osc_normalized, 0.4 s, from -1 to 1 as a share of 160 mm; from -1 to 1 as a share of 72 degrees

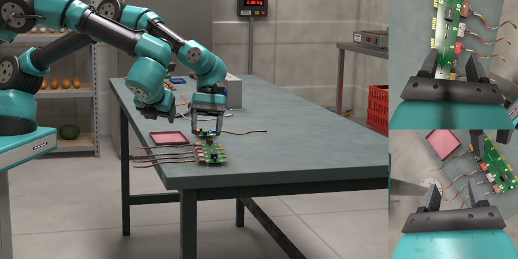R 710 -126 138, -13 78 -62, 99 8 -11, 60. L 801 4 73, 12 -50 -86, -91 -40 11, 60. Camera 1400 -1726 487, -34 92 -22, 94 35 1

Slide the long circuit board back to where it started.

[0.000, 0.001, 0.000, 0.000, 0.000, 0.000, -0.27, -0.434, 0.244, 0.324, 0.000, 0.000, 0.000, -0.27]
